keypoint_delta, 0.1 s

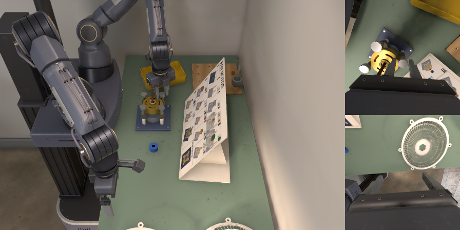R -171 830 485, 0 100 0, 0 0 -100, 110. L -50 973 1044, 0 100 0, 86 -1 51, 35. Base. Camera 1086, 0 73 69, 100 0 0

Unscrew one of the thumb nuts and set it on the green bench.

R500500500500500500500500500 L500500500471500482530500518 B500500500
